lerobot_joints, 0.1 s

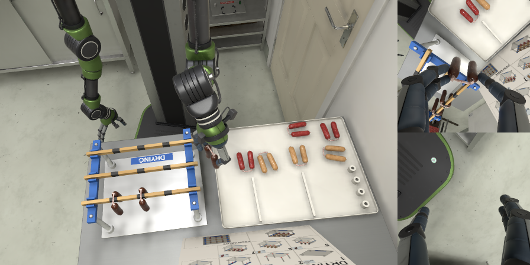R joints 38 -4 28 -1 -54 -1, 146 -272 483, 14 -10 -99, 81 -57 17, 126, tips 0 -75 146, 12 74 147, -12 74 147. L joints 8 9 130 -23 -104 -150, 482 311 1063, 4 -5 -100, 65 76 -1, 51, tips 0 35 145, 12 -35 147, -12 -32 147. Torso joints 677. Base. Camera 845 383 1820, -48 -13 -87, -16 98 -6
{"right_j1.pos": 37.6, "right_j2.pos": -4.3, "right_j3.pos": 28.4, "right_j4.pos": -1.5, "right_j5.pos": -54.3, "right_j6.pos": -1.4, "right_grip.pos": 100, "right_thumb_x.pos": 0.0, "right_thumb_y.pos": -74.9, "right_thumb_z.pos": 145.6, "right_index_x.pos": 11.5, "right_index_y.pos": 73.7, "right_index_z.pos": 146.7, "right_middle_x.pos": -11.5, "right_middle_y.pos": 73.7, "right_middle_z.pos": 146.7, "left_j1.pos": 7.9, "left_j2.pos": 8.8, "left_j3.pos": 130.2, "left_j4.pos": -23.1, "left_j5.pos": -104.3, "left_j6.pos": -150.1, "left_grip.pos": 41, "left_thumb_x.pos": 0.0, "left_thumb_y.pos": 34.9, "left_thumb_z.pos": 145.3, "left_index_x.pos": 11.5, "left_index_y.pos": -35.0, "left_index_z.pos": 146.9, "left_middle_x.pos": -11.5, "left_middle_y.pos": -32.2, "left_middle_z.pos": 146.8, "t1.pos": 676.9, "forward.pos": 0.0, "left.pos": 0.0, "turn_left.pos": 0.0}

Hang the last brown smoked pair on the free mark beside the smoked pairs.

{"right_j1.pos": 37.7, "right_j2.pos": -4.3, "right_j3.pos": 28.4, "right_j4.pos": -1.5, "right_j5.pos": -54.3, "right_j6.pos": -1.5, "right_grip.pos": 100, "right_thumb_x.pos": 0.0, "right_thumb_y.pos": -74.8, "right_thumb_z.pos": 145.6, "right_index_x.pos": 11.5, "right_index_y.pos": 73.6, "right_index_z.pos": 146.8, "right_middle_x.pos": -11.5, "right_middle_y.pos": 73.6, "right_middle_z.pos": 146.8, "left_j1.pos": 1.3, "left_j2.pos": 14.9, "left_j3.pos": 123.7, "left_j4.pos": -18.2, "left_j5.pos": -102.3, "left_j6.pos": -153.2, "left_grip.pos": 39, "left_thumb_x.pos": 0.0, "left_thumb_y.pos": 33.9, "left_thumb_z.pos": 145.0, "left_index_x.pos": 11.5, "left_index_y.pos": -32.9, "left_index_z.pos": 146.8, "left_middle_x.pos": -11.5, "left_middle_y.pos": -32.4, "left_middle_z.pos": 146.8, "t1.pos": 676.9, "forward.pos": 0.0, "left.pos": 0.1, "turn_left.pos": 0.0}
